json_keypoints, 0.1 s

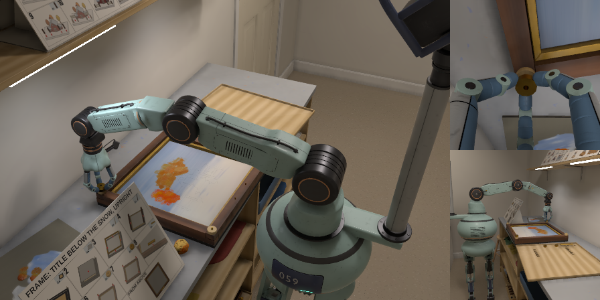R 18 -701 79, -2 0 -100, 66 75 -1, 21, tips 0 -18 145, 17 10 146, -15 9 146. Base. Camera 953 180 1110, -74 -34 -59, -43 90 1
{"arm": {"points": [20.7, -700.5, 199.3, 5.0, -715.9, 79.6, 31.7, -685.4, 79.0], "thumb": [0.0, -17.9, 145.5], "index": [16.8, 9.8, 145.8], "middle": [-14.9, 9.3, 145.8]}, "base": [0.0, 0.0, 0.000]}

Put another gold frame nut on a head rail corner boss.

{"arm": {"points": [19.8, -700.6, 197.3, 5.2, -705.1, 77.6, 29.4, -695.9, 77.1], "thumb": [1.0, -10.1, 142.6], "index": [4.9, 3.4, 139.8], "middle": [-5.2, 3.9, 140.9]}, "base": [-0.1, 0.0, 0.000]}
